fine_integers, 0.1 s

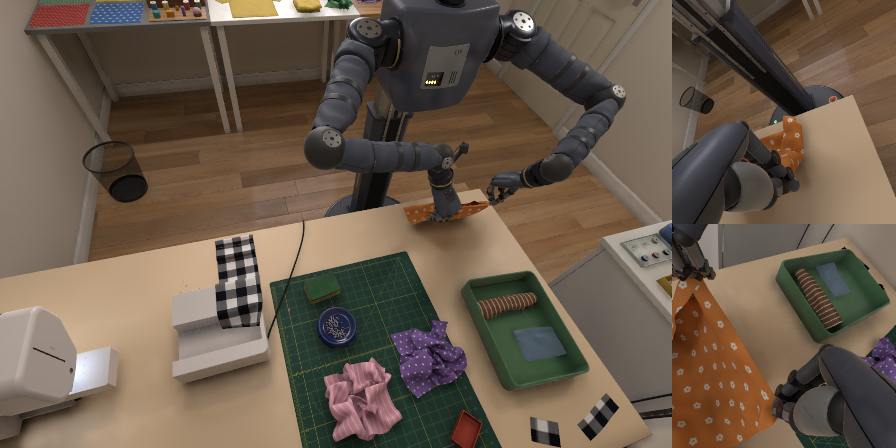R 379 -37 901, -31 1 -95, 86 44 -27, 0, tips 15 46 124, 21 53 126, 4 50 125, -12 47 122, -28 49 110. L 383 186 901, 15 5 -99, 94 31 16, 0, tips 11 -49 123, 21 -43 123, 3 -57 128, -13 -47 121, -28 -49 110. Base. Camera 874 -573 1677, -54 23 -81, 28 96 8
37851,-3703,90098,-15215,-24215,2278,0,1456,4586,12408,2127,5308,12639,440,4995,12536,-1236,4727,12196,-2799,4885,10966,38306,18591,90144,17765,24671,2012,0,1085,-4894,12275,2054,-4261,12281,317,-5738,12841,-1257,-4727,12118,-2788,-4870,10952,0,0,0

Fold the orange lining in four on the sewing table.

39170,-3816,88876,-15435,-24286,2176,0,1796,7284,11000,1933,3418,11815,483,4207,12126,-1236,4721,12197,-2789,4882,10966,39572,18621,88927,17831,24754,1903,0,1788,-7247,11098,1858,-3254,11704,478,-4184,12088,-1254,-4801,12113,-2778,-4867,10952,-8,0,6
